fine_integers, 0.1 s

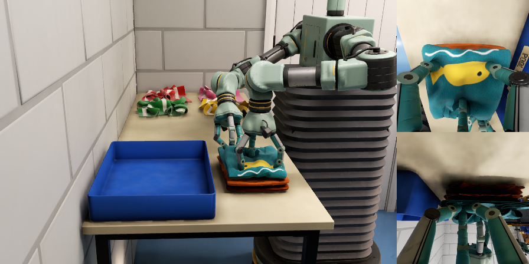R 446 351 63, -3 71 -71, -88 32 35, 9, tips 0 -12 147, 11 7 147, -10 6 147. L 393 495 71, 0 0 -100, 85 53 0, 100, tips 0 56 146, 48 -28 147, -55 -31 147. Base. Camera 619 1540 506, -6 -95 -31, -100 6 1
44615,35058,6257,-13421,22292,9446,862,0,-1198,14661,1099,692,14683,-1046,580,14661,39331,49492,7070,-15295,-27421,-66,10028,0,5558,14643,4821,-2798,14652,-5469,-3147,14696,0,0,0

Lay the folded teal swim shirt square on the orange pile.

44727,35000,6194,-13407,22308,9408,1945,0,-2405,14762,1934,816,14682,-1696,980,14661,39336,49498,7052,-15296,-27417,-63,10080,0,5596,14643,4813,-2777,14696,-5437,-3159,14644,18,-3,0
